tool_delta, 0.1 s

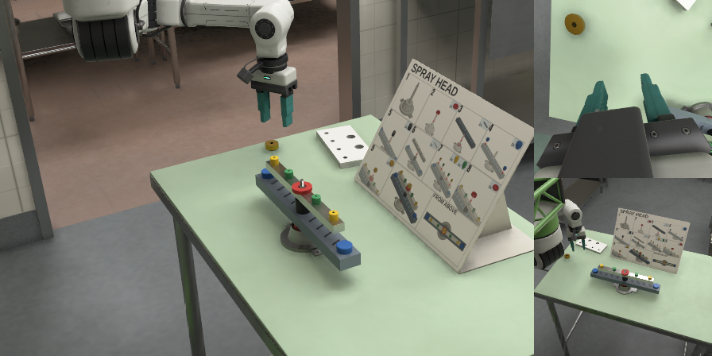R -31 802 1771, 0 100 -1, 83 -1 -55, 50. Base. Camera 935, -3 47 88, 100 6 0

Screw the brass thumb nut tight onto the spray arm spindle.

R539465511501500490500 B500500500
